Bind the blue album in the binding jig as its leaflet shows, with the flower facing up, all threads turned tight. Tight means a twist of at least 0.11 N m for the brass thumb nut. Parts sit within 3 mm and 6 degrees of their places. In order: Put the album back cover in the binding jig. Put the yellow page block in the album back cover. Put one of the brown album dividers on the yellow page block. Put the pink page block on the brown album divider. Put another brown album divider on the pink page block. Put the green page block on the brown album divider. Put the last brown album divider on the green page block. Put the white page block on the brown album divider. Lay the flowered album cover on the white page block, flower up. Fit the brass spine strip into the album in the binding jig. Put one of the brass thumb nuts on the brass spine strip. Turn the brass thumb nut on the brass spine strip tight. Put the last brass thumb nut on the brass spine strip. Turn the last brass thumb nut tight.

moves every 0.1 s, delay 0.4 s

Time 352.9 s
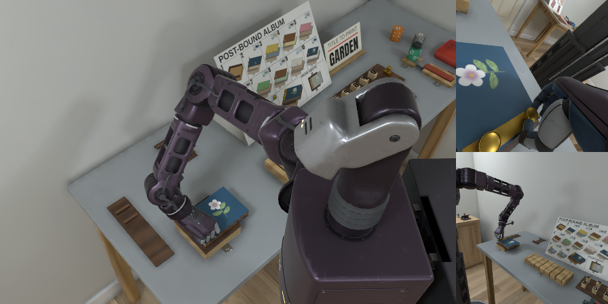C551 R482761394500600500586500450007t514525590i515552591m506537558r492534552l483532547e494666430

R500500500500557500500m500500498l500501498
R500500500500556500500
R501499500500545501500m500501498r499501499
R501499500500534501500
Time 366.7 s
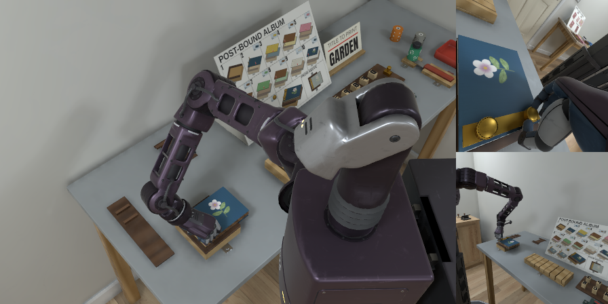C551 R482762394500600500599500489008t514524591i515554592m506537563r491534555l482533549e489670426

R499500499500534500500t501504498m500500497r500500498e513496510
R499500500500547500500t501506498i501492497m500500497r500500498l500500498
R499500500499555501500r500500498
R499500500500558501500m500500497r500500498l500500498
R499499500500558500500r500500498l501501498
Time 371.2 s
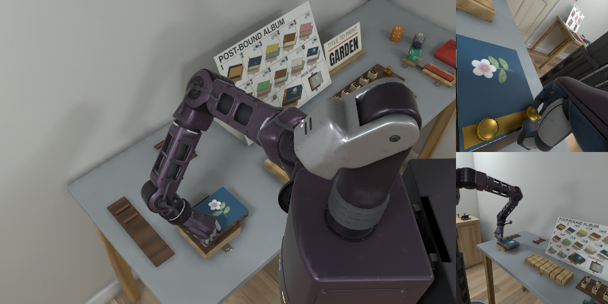C551 R482762394500600500599500490009t515524591i514555592m506537562r492534555l482532550e488669426

R500500499500518500500t500505498i501493497m500500497l501500498
R500499500500532500500t500504498r500500497l501500498
R499500500500545500500t500506498i501493497m500500497l501500498
R499500500500554500500t501506498m500500497r500500498
R499499500500558500500r500500498l500500498
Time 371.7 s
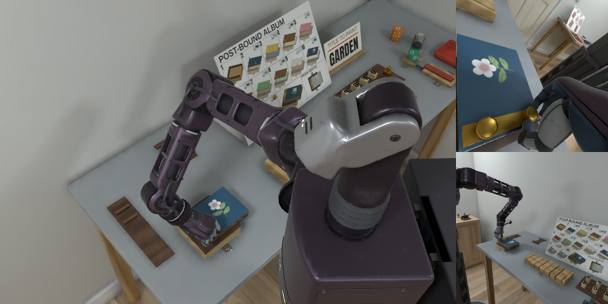C551 R482762394500600500599500483008t515525590i515553592m506537561r492534554l482533549e489669427

R500499500499558500500m500500497r500500498l500500498
R500499500499558500500r500500498
R500499500500557500500m500500498r500500498l500500498
R500499500500558500500
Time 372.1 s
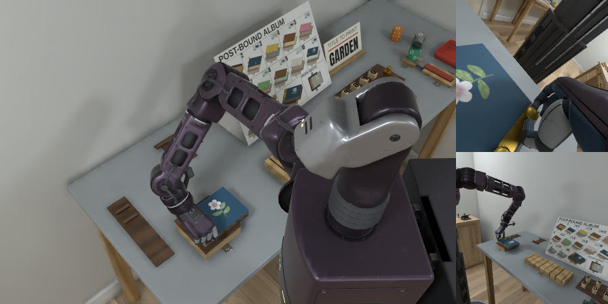C551 R481762394500600500567500426007t514525590i515552591m506537557r492534552l483533547e501668433

R500499500500555501500m500501498r500501498l500501499
R500499499500547501500
R501499500500542500500
R501499499500545500500
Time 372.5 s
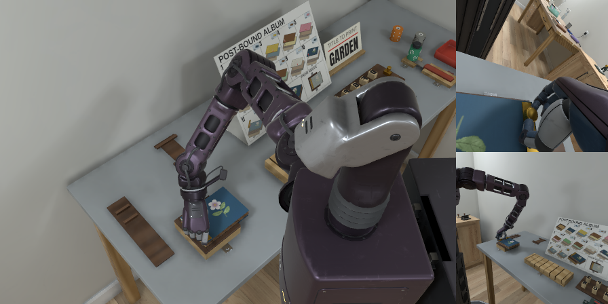C551 R481762394500600500491500400007t514525590i515552591m506537554r492534549l482533545e514664439

R501499499500551500500r499501499l500501499
R500499499499556500500
R500499498499558500500
R501499498500553500500
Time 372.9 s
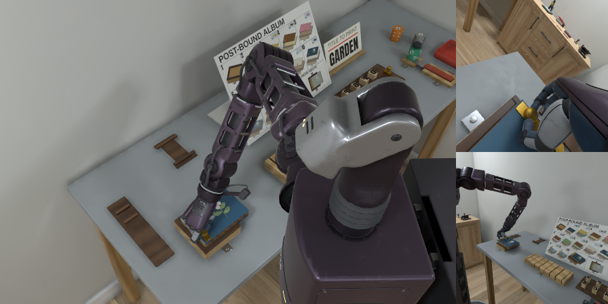C551 R481762395500600500431500428007t514525590i515552591m506538553r492534548l482534544e521663440

R501499498501546500500i501494498r500501500
R501499498501531500500t501503499i501497499
Rt500499500i500501500r500499500
R500499498500495500500t500497500i500502500r500499500
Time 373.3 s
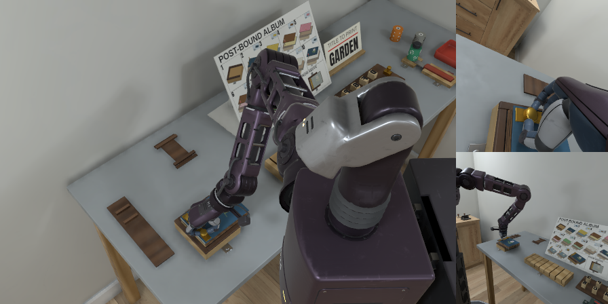C551 R481762395500600499400500498007t514525590i515552591m506538553r491535547l482535543e521670439

R500499498500481500500t499495500i499504499
R499499498500466500500t500494500i499506499m500499503r500500502l500500501
R498500499500454500500t500497500i499506499m500500505r500499503l500499503
R499499499500447500500i499503500m500500505l501498504
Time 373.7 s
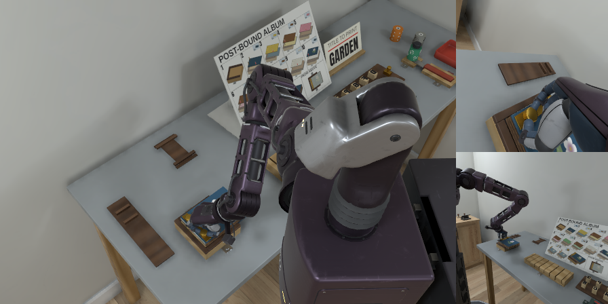C551 R482762395500600500405500533009t514524591i515553592m506538553r491535547l482535543e520674437

R500499499500444500500m500500505r500499505l500499504
R500499499500451500500m500500504
R500499499499462500500m499499504l500500502
R499499498499469500500r500500502
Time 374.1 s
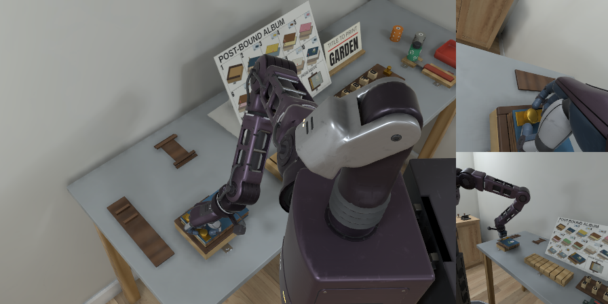C551 R481762395500600500402500481017t514519590i514559591m506537556r492534550l482534545e523666440

R499500497500472500500l500500501
R498499498500466500500l500500501
R499500498501455499500r500500501
R500500498501448499500l501500501
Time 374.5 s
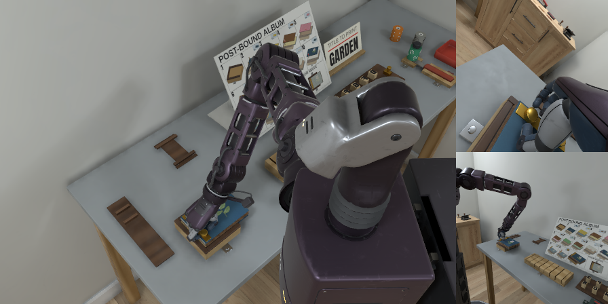C551 R482762395499600500433499426016t514519590i514559591m505537561r492534554l482533548e521663440

R500500498501446499500e470507490
R500499498500445499500
R500499498500445499500
R500500498500444500500
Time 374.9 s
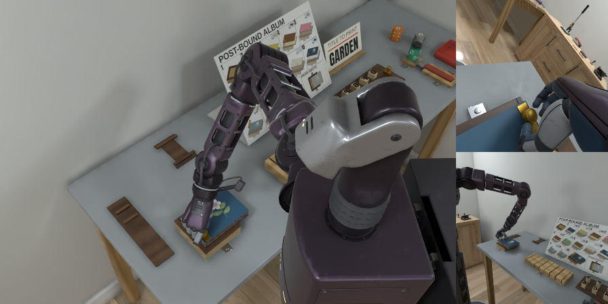C551 R481762394499600500483500401016t514519590i514559591m505536562r492533555l482533549e512664438

R500500497500444500500e464505480
R501500497501447500500
R501500497501453500500t500501500i500499500
R501500498500465500500t501505500i501495500
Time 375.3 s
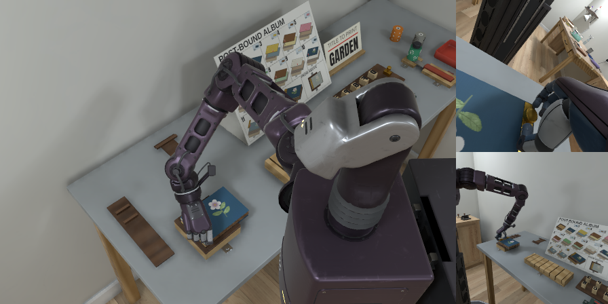C551 R481761394500600499558500418016t514519590i514559591m505536562r492533555l482533550e499667433

R501500498500480499500
R501500498501491500500i501495500
R501500498500497500500t500502500i500495500
Ri499500500
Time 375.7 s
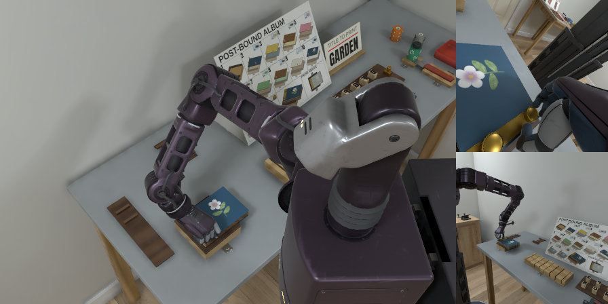C551 R481761394500600500597500477016t514519590i514559591m505536562r492533555l482533550e488668426

Rt500498500i500499500
Rt500500499i501497499m500500499r500500499
R500500499500507500500t500503498i501494497m501500498r500500498l500500498
R500500499500519500500t500505498i501493497m501500497r500500497
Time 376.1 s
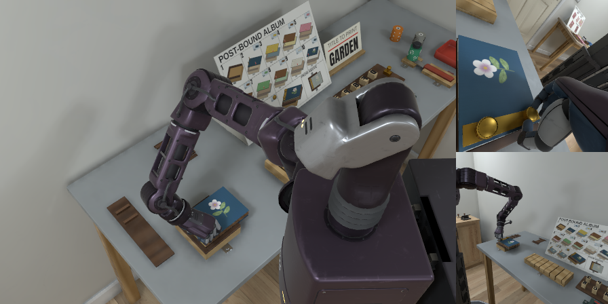C551 R482761394500600500599500490009t515524591i515554592m505536562r492533555l482533550e487668425

R500500499500534500500
R499500499500547500500t501505499i501493498m500500497r500500498l501500498
R499499500500554500500t501506498r500500498
R500499500500558500500m500500497r500500498l501500498
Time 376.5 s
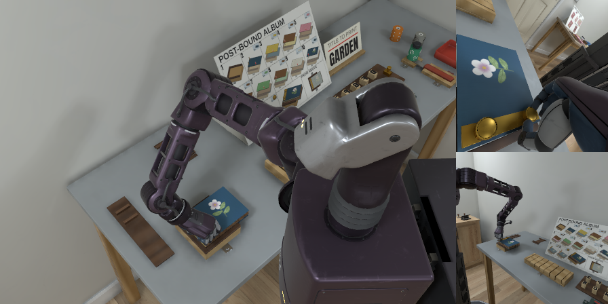C551 R482762394500600500598500483008t514524590i515553591m505536561r492533554l482533549e489668426

R500499500500558500500r500500498l500500498
R500499500500558500500m500500497r500500498
R500499500500557501500
R501499500500557501500m500500498r500501498l500501498
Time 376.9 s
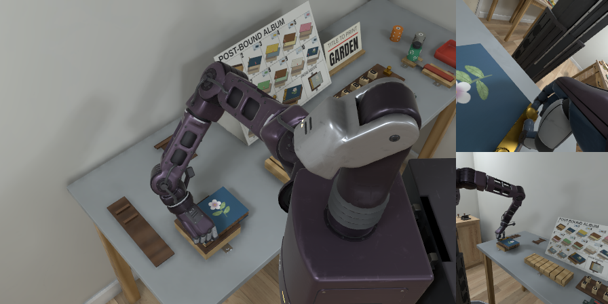C551 R481762394500600500566500425007t514525590i515552591m506536557r492533552l483533547e500667434

R501499499499552500500
R501499499499544500500
R501499499500538500500m500501499r500501499l500501499
R501499499501540500500
